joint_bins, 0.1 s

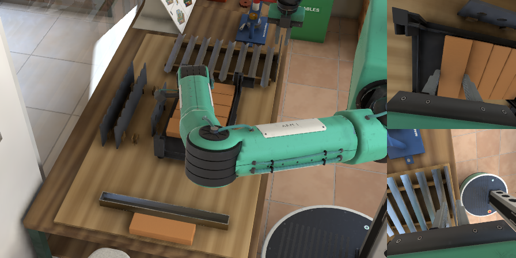R joints 105 78 -108 139 -91 85 -34, 372 -324 121, 0 0 -100, -100 -9 0, 20. L joints 100 38 -111 110 -85 64 -106, 537 115 79, 1 -17 -99, 8 -98 17, 50. Torso joints 640. Base. Camera 252 1129 1121, 19 -68 -71, -96 -29 2

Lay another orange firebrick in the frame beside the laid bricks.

128 128 128 128 128 128 128 45 127 127 128 127 127 127 128 92 128 128 128 128
